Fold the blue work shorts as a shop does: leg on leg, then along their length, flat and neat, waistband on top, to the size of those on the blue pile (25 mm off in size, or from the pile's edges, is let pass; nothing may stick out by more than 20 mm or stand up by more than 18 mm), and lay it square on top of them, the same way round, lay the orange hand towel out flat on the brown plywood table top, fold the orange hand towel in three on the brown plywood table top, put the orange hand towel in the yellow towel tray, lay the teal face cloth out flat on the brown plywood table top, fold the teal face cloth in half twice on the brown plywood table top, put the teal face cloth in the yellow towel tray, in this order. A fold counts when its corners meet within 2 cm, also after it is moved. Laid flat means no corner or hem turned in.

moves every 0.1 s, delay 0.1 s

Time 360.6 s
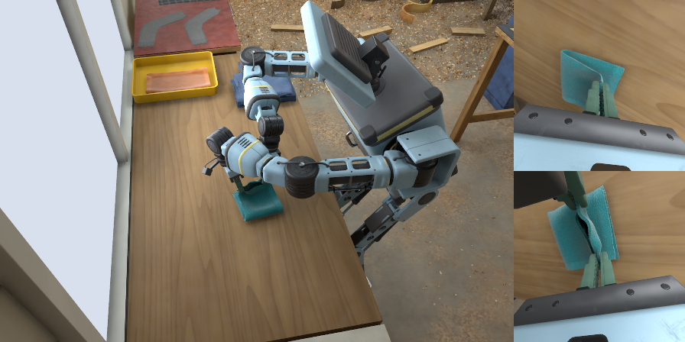C549 R503786488489594468470528591006e495725581 L484787478529594481470528591004e531729443

R499507505497500499500 L498507506497500499500
R500512502496500499500 L499512502496500499500
R500514500496500499500 L500514500496500499500
R500513499496500499500 L500513499497500499500
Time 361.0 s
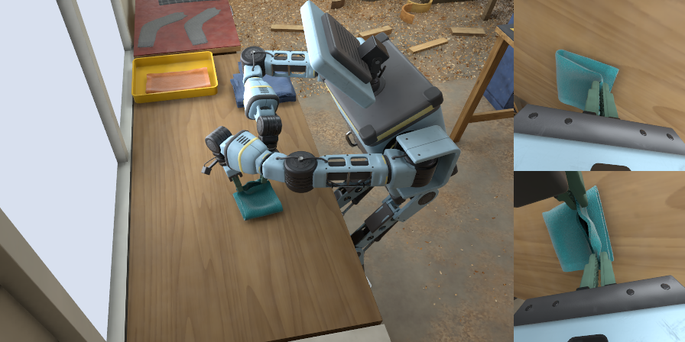C549 R502790490490593464470532590006e496727585 L484791480530593477470532590004e531730450

R500510499 L500510499498500500500
R500507500498500500500 L500507499498500500500
R500504500
hold
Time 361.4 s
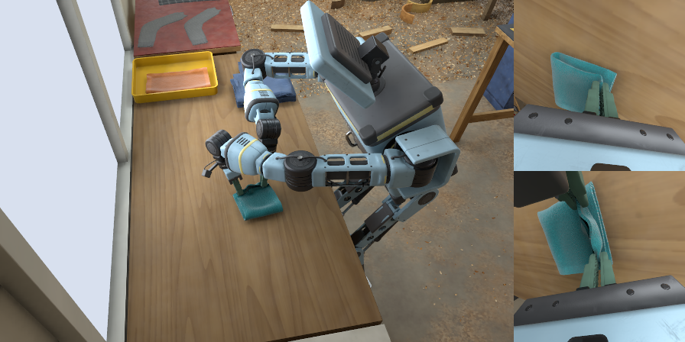C549 R502794490491591461471535589006e496731586 L484795479531592474470535589004e531733453

hold
L500501500
L500500500
R500496500 L500497500
R500492499501500500500e498490498 L500493500501500500500
R501490499502500500500e498489494 L500491501502500500500
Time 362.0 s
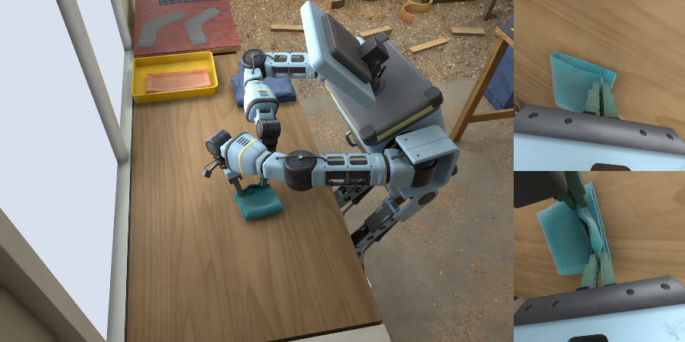C549 R502794490491591460471535589006e496731587 L484794479531591474470535589004e531733453

R501490498502499500500 L500490500
R502492495499499499500 L501492496499500500500
R503497492497500498500 L503498493496500499500
R502504494495500498500 L502504494495500498500
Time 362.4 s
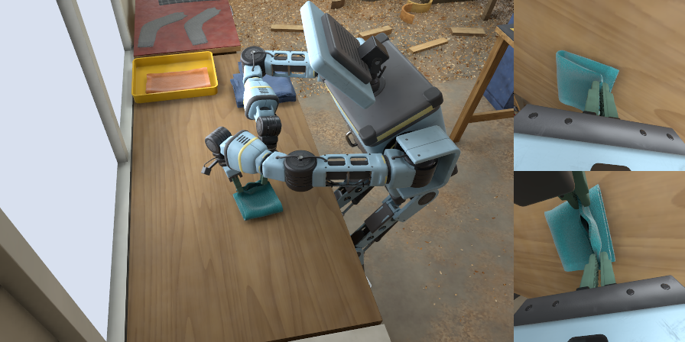C549 R503789489492592461470535589006e496728585 L484791479530592475470534589004e531731451

R501509497495500499500 L501509498495500498500
R500511500496500499500 L500511500496501499500
R500510501497500499500 L500510501497501499500
R500507501 L500506500498500500500
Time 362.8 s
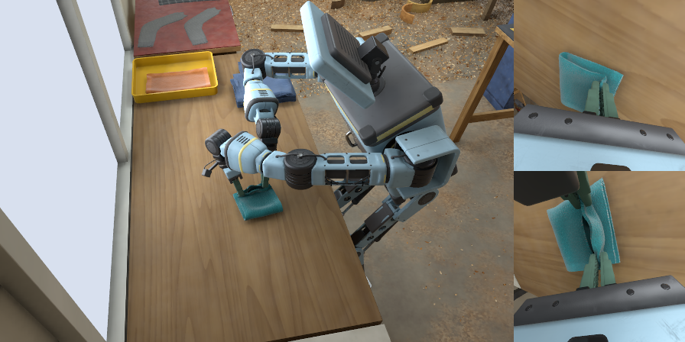C549 R503792487494589456471541586006e496732587 L484794478532589469472541587004e531733455

hold
hold
hold
hold
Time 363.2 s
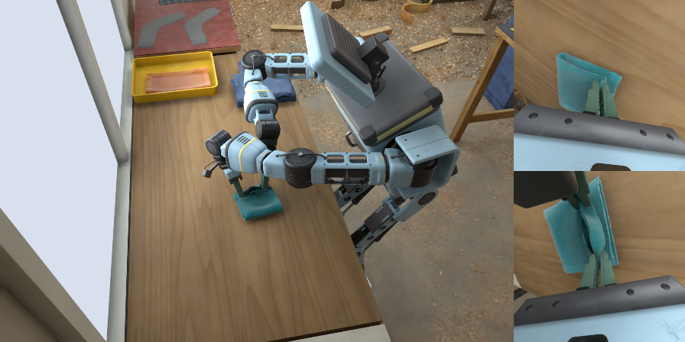C549 R503794487494589455471542586006e497733588 L484795478532589467472542586004e531733456

R500495500501500500500 L500495499501500500500
R500488499502500501500 L500489498503500500500
R501482497504500502500 L500483496505500501500
R502480494506501503500 L501479494506499502500
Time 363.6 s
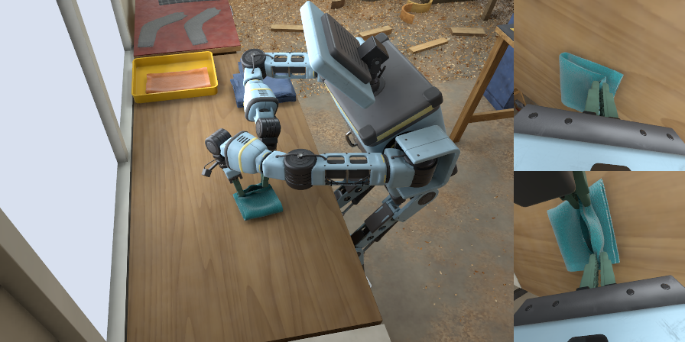C549 R503791487493590457471540587006e496731587 L484792477532590470472540587004e531732454

R504479490507501503500 L503477490507499502500e501483465
R505480486507500502500 L505479486507500502500e503479462
R506481483508500502500 L506482483507500502500e505479462
R507484482508500502500 L507484482508500502500
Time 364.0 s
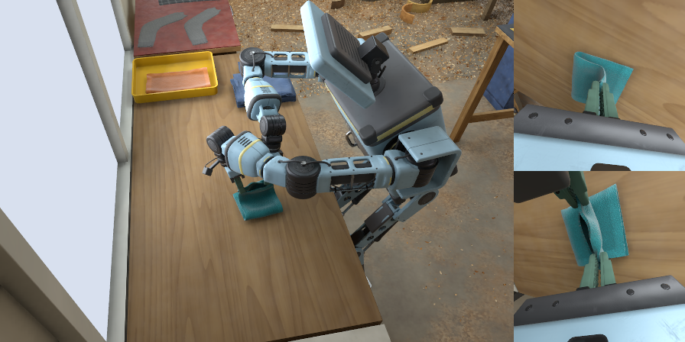C549 R505782482489593466470530591006e494724577 L486783472529593479470530591004e531725440

R506485480508499503500 L507484481509500503500
R506487480509500503500 L507486480509500503500
R507489480509500503500 L508489480509500503500
R508492479510500504500 L508492479510500503500
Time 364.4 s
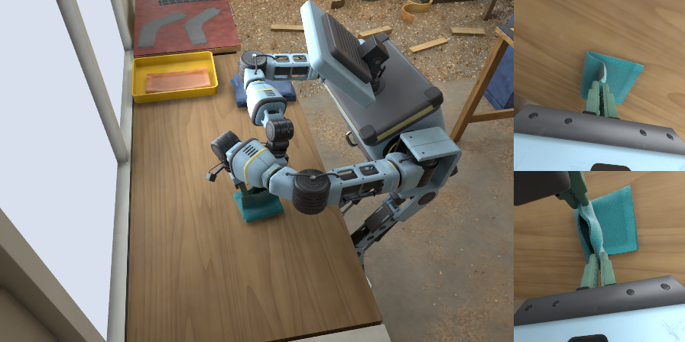C549 R508775474485597478469516594006e495717561 L489776464525597491469517594004e535720423

R508496479510500504500 L508496478510500503500
R508500479510500503500 L507500478510500503500
R506502483508500503500 L506502483509500502500
R505503488505500502500 L505502488507500502500
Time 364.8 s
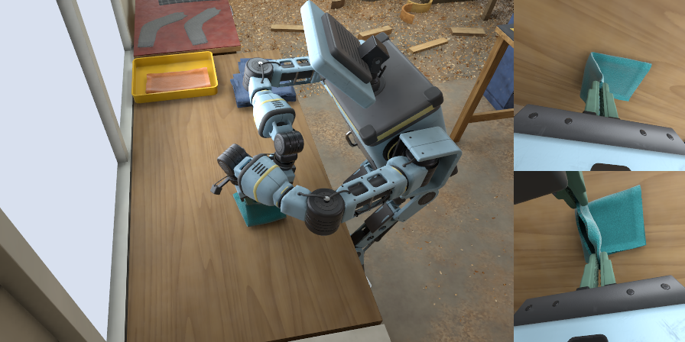C549 R512774464481598493469501595006e499712543 L493775454520598505469501595004e542721407

R502502494502500501500 L502502494
hold
hold
R500500500
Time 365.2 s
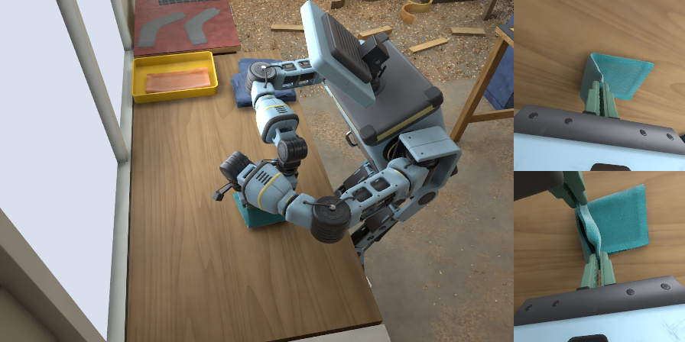C549 R513775462479598496469497595006e501712537 L493776452519598510469497595004e545722402

hold
hold
hold
R500500499
hold
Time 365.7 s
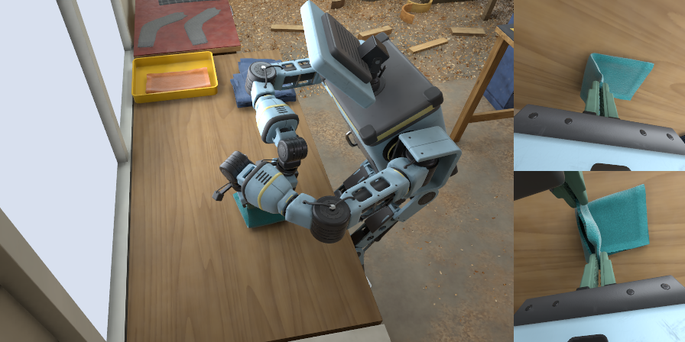C549 R513775462479598496469497595006e501712537 L493776452519598509469497595004e545722402

hold
hold
R501503500502499501500 L501503499502499500500
R501507499503499501500 L502507498503499501500
R502509497504500501500 L502509497503500501500
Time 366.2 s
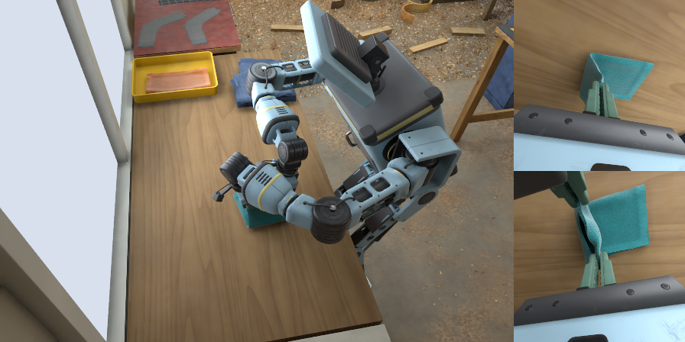C549 R513776462479598497468496595006e502712536 L494777452519598511468495595004e545723401

R502508497504500501500 L501508497503500501500
R501508498503499501500 L501508497504500501500
R501508498503499501500 L501507497503500501500
L501504499
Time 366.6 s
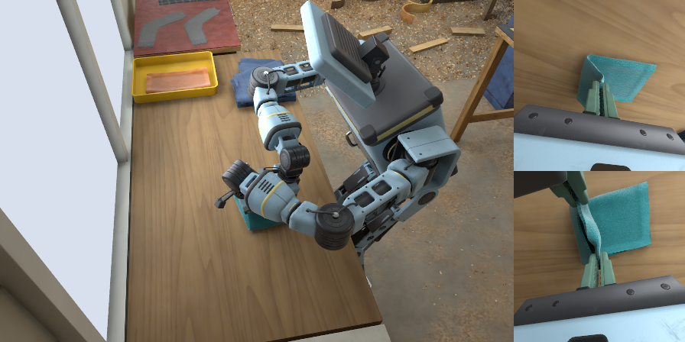C549 R514779461477597502468490594006e503714532 L494780451517597516468490594004e548726398

hold
L500501500501500500500
hold
hold
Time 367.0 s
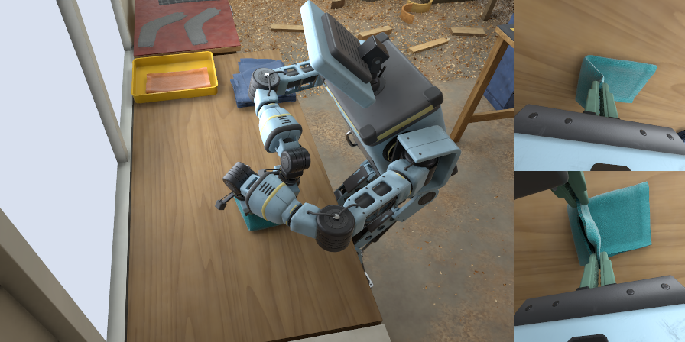C549 R514780461477597504468489594006e504714531 L494781450517597517468489594004e548726397

hold
B500501500
B500505500
B499512500
B498521500
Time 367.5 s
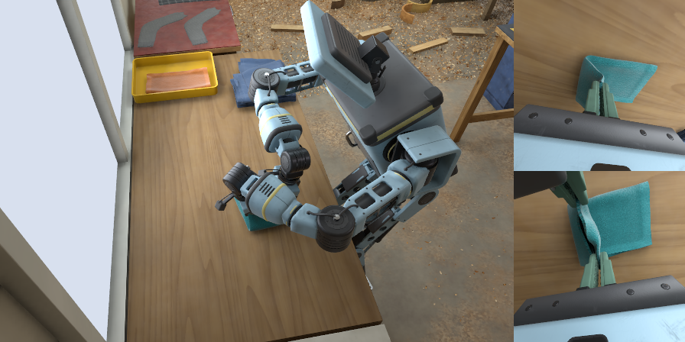C549 R514780460477597503468489594006e504714530 L495781450517597517468489594004e549727397

B498527500
B499529499
B499527499
B499522500
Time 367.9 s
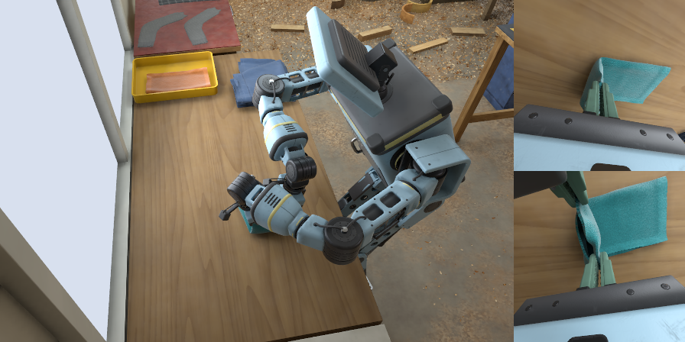C549 R518780450477597504468489594006e508714521 L499781440517597517468489594004e552727387

B499514500
B499506500
hold
hold
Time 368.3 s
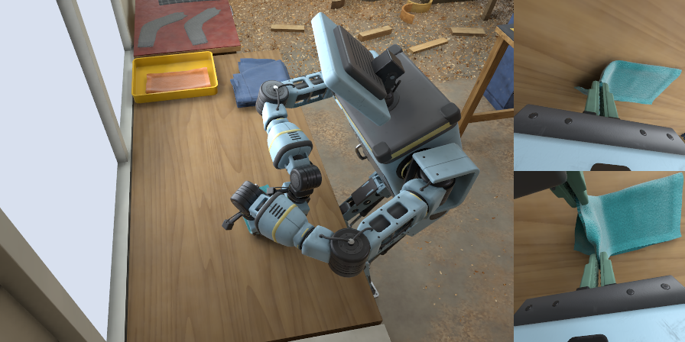C549 R520780443477597504468489594006e510714514 L501781433517597517468489594004e555727380

hold
hold
hold
hold
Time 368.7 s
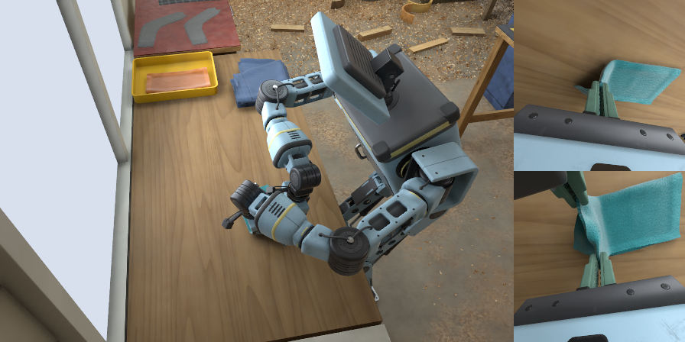C549 R520780444477597504468489594006e510714514 L501781434517597517468489594004e555727381

hold
Re499505501
Re498511502
Re498515502
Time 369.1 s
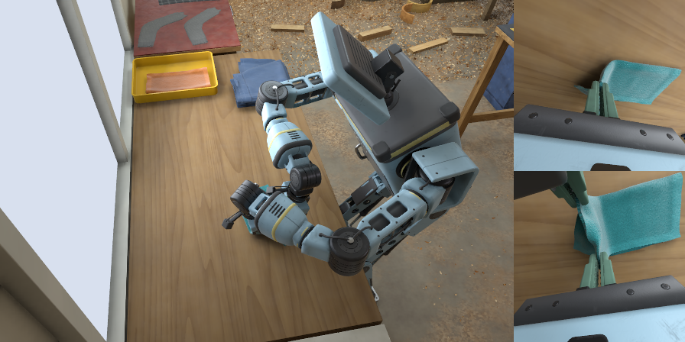C549 R520780444477597504468489594006e510715514 L501781434517597517468489594004e555727381

R500501499e499517500 L500501500
R501503498e500512499 L501504498
R502507496 L502507495501500500500
R503511493501500501500 L503510493
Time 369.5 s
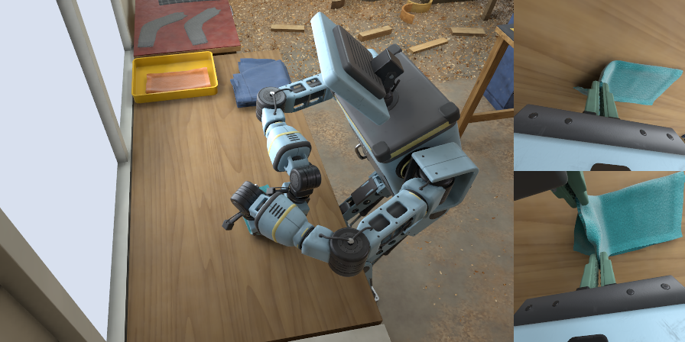C549 R520781443477597504468489594006e510721515 L501782433517597517468489594004e555727380

R503514491 L503513492501500501500
R503515491501500501500 L503515491501500501500
R503515491501500500500 L503515491502500501500
R504516491501500500500 L503515491
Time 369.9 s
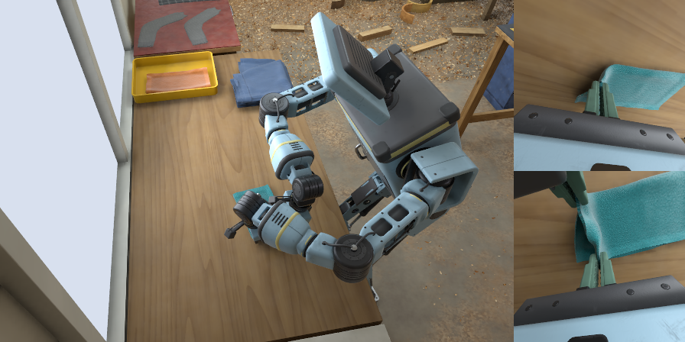C549 R521787440476597505468487594006e512724510 L502788429516597518468487594004e557730378

R504516491501500500500 L503515491501500501500
R503516491501500501500 L504516491501500501500
R503514492501500501500 L503515492
R503511493 L502512493501500500500
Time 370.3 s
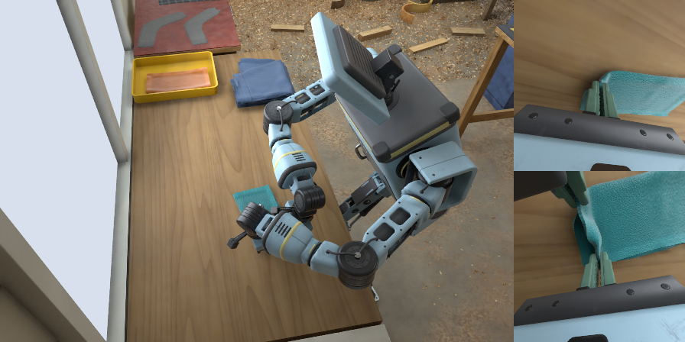C549 R523794436475597507469485594006e515728505 L504795426515597520469485594004e560733375

R502508495 L502509495501500500500
R501505498
hold
R500500500501500500500
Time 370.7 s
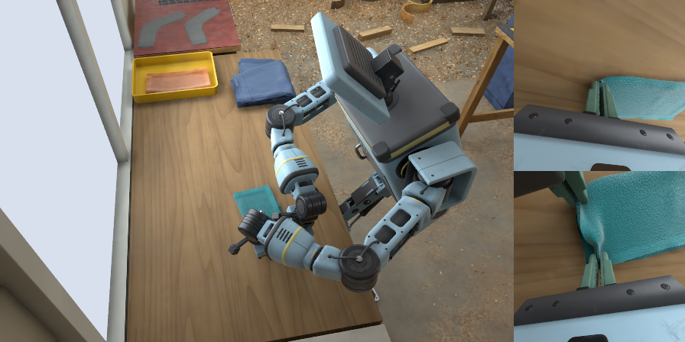C549 R524797434475597507469485594006e517730503 L504798424515597521469484594004e562735373

hold
hold
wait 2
R499500501
hold
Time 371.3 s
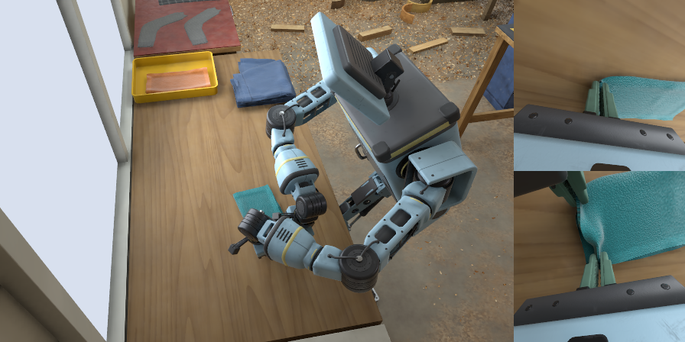C549 R524797434475597508469484594006e518730502 L504798424515597521469485594004e562735373

R499500501
hold
hold
R500500499500500500510
R501500498499500500503
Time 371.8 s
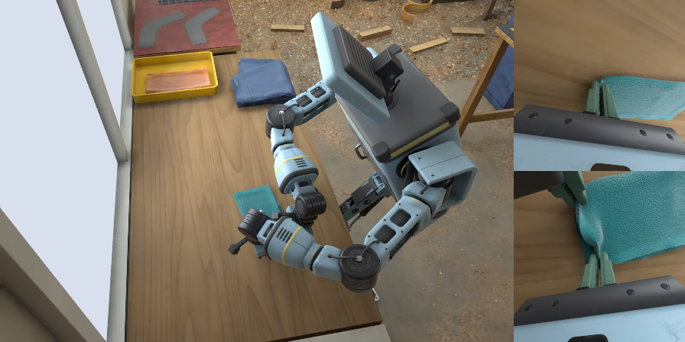C549 R523797434475597508469484594006e517730503 L504798424515597521469485594004e562735373

R502499497497500499512
R502498495496500498500
R502498493496500498529
R503499491496500499500
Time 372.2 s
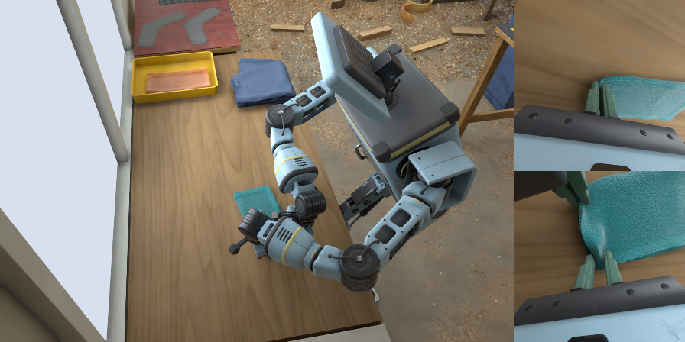C549 R524796433477597505469488594025e517730504 L504798424515597521469485594004e562735373

R504500491496500499509
R504499493497500499500
R502498494498500499500
R501496495
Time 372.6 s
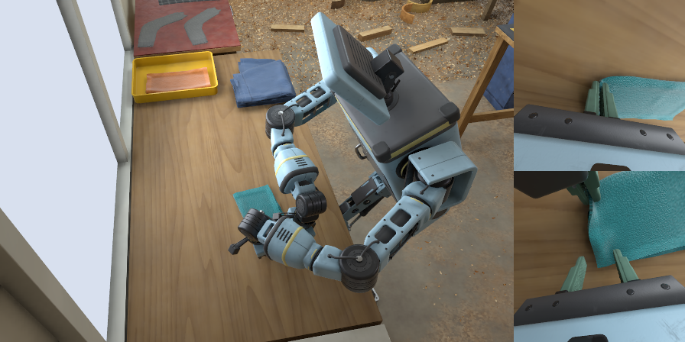C549 R525796429478598499468493595048e517731503 L504798424515597521469485594004e562735373

R501494497499500500500
R501494498
R500495499
R500497500
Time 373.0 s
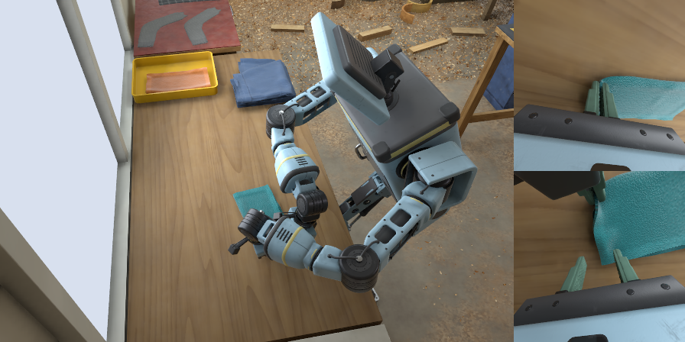C549 R526794428479598498468495595048e518730502 L504798424515597521469485594004e562735373

hold
hold
R499501504501501499500
R498502508501501498500
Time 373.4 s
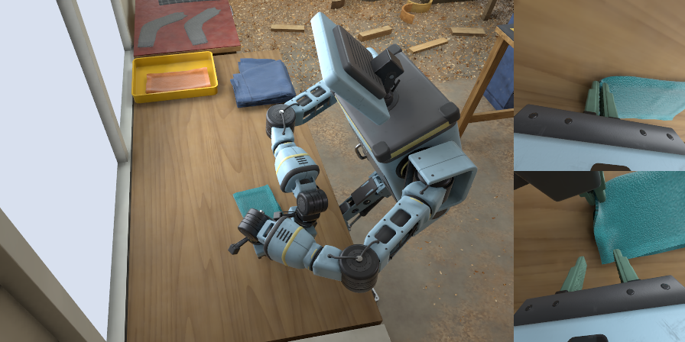C549 R526793428479598498468495595048e518729503 L504798424515597521469485594004e562735373

R498504507501501498500
R499505504501501498500
R500507502
R500508501
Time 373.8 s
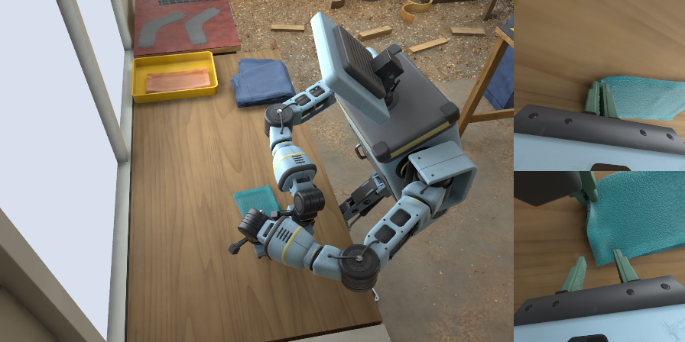C549 R525795430481598500470494595048e516730504 L504798424515597521469485594004e562735373

R500505500
hold
hold
R500501500
R499504500
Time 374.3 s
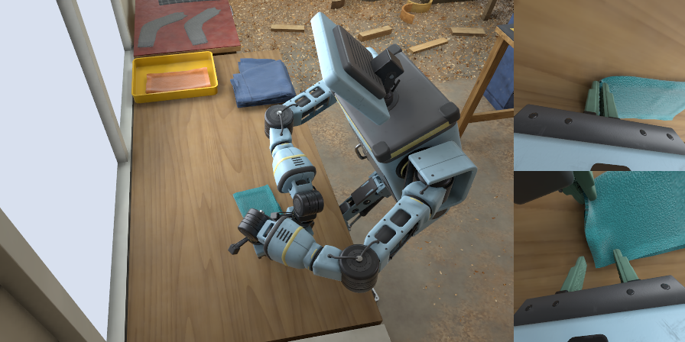C549 R525797431482598500470494595048e516732504 L504798424515597521469485594004e562735373

R499505500
R499505500
R499505500
R499505500
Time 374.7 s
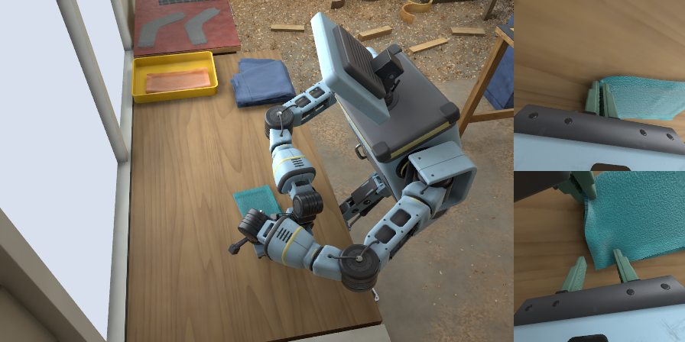C549 R525798431482598500470494595048e517733504 L504798424515597521469485594004e562735373

R499505500
R499505500
hold
hold
R498505500
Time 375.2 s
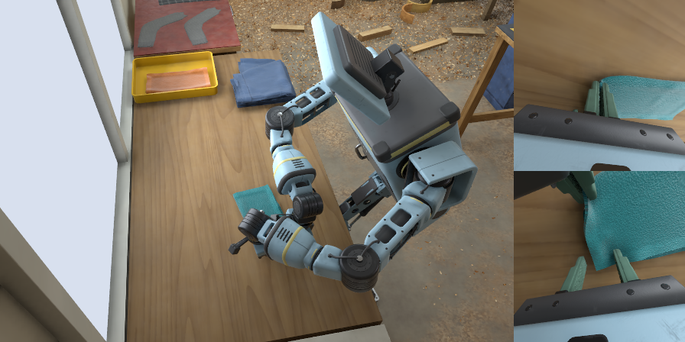C549 R525799431482598501470494595048e517733504 L505798424515597521469485594004e562735373

hold
hold
R499505500
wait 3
R499505500500500500500
R499505500501500500500
hold
R499505500
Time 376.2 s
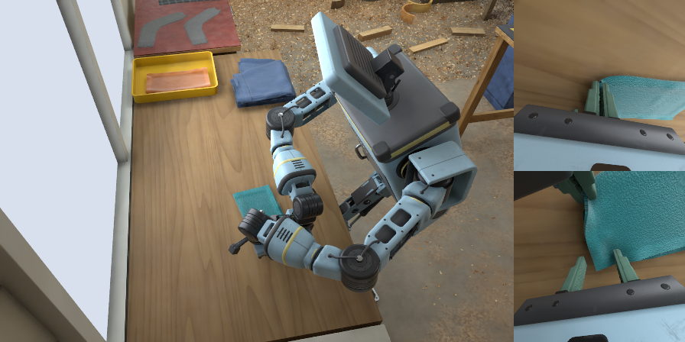C549 R525799431482598502470492595048e517733503 L505798424515597521469485594004e562735373

hold
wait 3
R499506500500500501500
R499506500501500501500
R499505500
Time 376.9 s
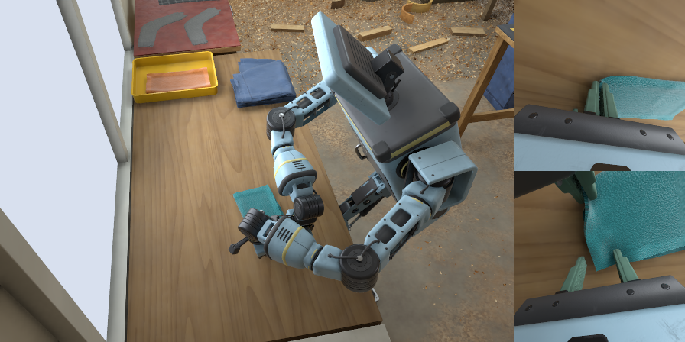C549 R525799431480598503470491595048e518733503 L505798424515597521469485594004e562735373

hold
hold
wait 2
R498505501500500500494
R498505502
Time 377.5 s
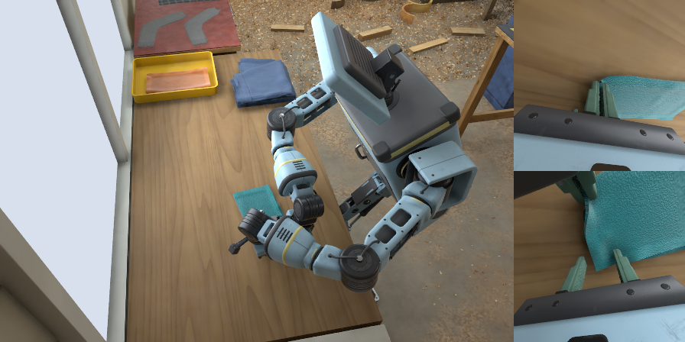C549 R525799431481598504470491595046e518733502 L505798424515597521469485594004e562735373

R498504503501500500493
R498504504502500501500
R498505503502500501494
R498504504
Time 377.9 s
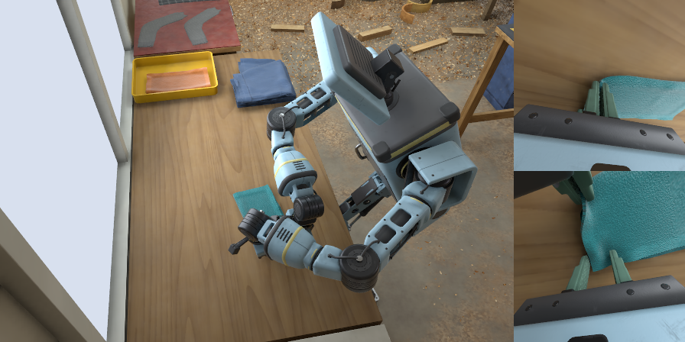C549 R524799432480598506470488595031e518732502 L505798424515597521469485594004e562735373

R498504504502500500493
R498504505503500501500
R498505504503500501494
R498504504504500501500
